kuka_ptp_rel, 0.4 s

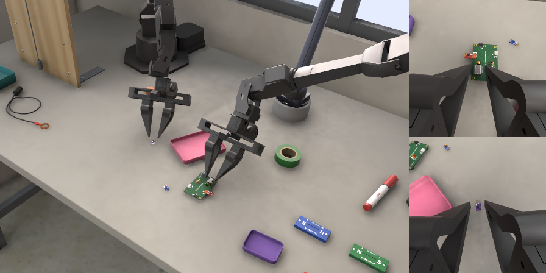R joints 52 9 133 85 -13 111, 348 -171 24, 55 35 -76, 54 -84 0, 21. L joints 71 38 82 130 -62 105, 357 26 27, 68 10 -73, 15 -99 0, 21. Camera 884 423 669, -60 -49 -63, -66 75 6

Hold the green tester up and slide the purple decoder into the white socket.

R: PTP_REL {A1 -0.06, A2 0.63, A3 -0.32, A4 -0.82, A5 0.04, A6 0.57}
R: GRIP(20.5)
L: PTP_REL {A1 -0.31, A2 0.76, A3 -0.03, A4 -0.50, A5 0.85, A6 0.50}
